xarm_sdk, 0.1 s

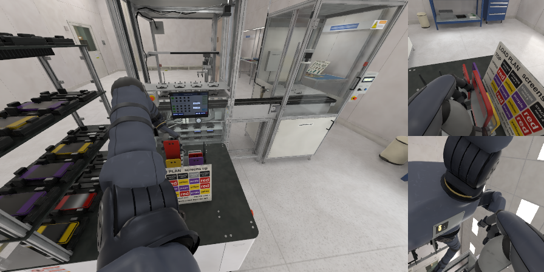R 227 -143 354, -14 98 -15, -59 4 80, 70, tips 15 -12 123, 15 101 125, 6 43 74, -10 40 66, -21 39 60. L 247 614 180, -33 -50 -80, -90 43 10, 45, tips 14 -9 125, 15 -93 126, 7 -45 63, -10 -42 56, -22 -41 51. Base. Head 57 34. Camera 98 74 643, 45 69 -57, 84 -54 0
right.set_servo_cartesian([226.9, -142.9, 353.7, 100.6, 35.1, -165.8])
right.set_gripper_position(617)
right.move_thumb(15.0, -12.4, 122.9)
right.move_index(15.0, 101.3, 125.1)
right.move_middle(6.4, 43.2, 73.9)
right.move_ring(-9.8, 40.4, 66.0)
right.move_little(-21.0, 38.8, 59.8)
left.set_servo_cartesian([247.2, 613.6, 179.5, 172.6, -36.3, -111.4])
left.set_gripper_position(399)
left.move_thumb(14.4, -8.9, 124.7)
left.move_index(14.7, -93.3, 125.9)
left.move_middle(6.5, -44.5, 63.0)
left.move_ring(-9.7, -42.2, 56.4)
left.move_little(-21.8, -41.5, 51.3)
base.move(0.0, 0.0, 0.0)
head.move(57.3, 34.4)

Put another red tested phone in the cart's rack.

right.set_servo_cartesian([226.8, -142.7, 353.7, 100.7, 35.1, -165.8])
right.set_gripper_position(615)
right.move_thumb(14.9, -12.6, 123.6)
right.move_index(15.0, 105.5, 123.4)
right.move_middle(6.4, 43.2, 74.0)
right.move_ring(-9.9, 40.5, 66.0)
right.move_little(-20.8, 38.8, 59.8)
left.set_servo_cartesian([244.8, 619.1, 224.2, 172.8, -35.4, -111.6])
left.set_gripper_position(266)
left.move_thumb(16.0, -33.3, 121.6)
left.move_index(16.1, -68.3, 126.2)
left.move_middle(6.5, -44.7, 62.6)
left.move_ring(-9.9, -41.7, 56.4)
left.move_little(-21.4, -41.6, 51.8)
base.move(-0.1, 0.0, 0.0)
